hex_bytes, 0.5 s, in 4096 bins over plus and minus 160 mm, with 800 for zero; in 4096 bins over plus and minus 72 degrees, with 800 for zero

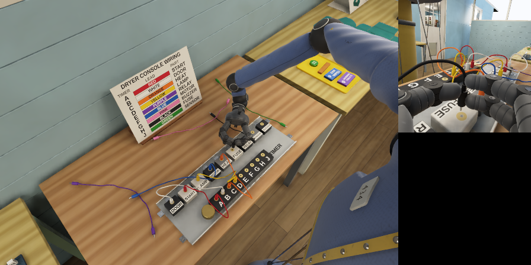R 133 949 648, -20 8 -98, -98 -4 20, 4, tips 0 -16 159, 15 9 160, -15 12 160. Base. Camera 1031, -1 80 60, 100 2 0

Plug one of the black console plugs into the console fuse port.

8087FB815800800800FFF800800800800800800800800800800800800
